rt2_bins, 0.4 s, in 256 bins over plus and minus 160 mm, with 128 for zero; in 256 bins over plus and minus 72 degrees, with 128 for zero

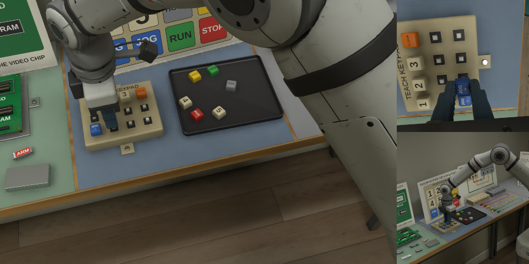R 590 286 64, 0 0 -100, -100 8 0, 19. Camera 89 281 685, 55 -17 -82, -33 -94 -2

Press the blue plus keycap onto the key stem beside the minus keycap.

0 128 127 115 128 128 128 255
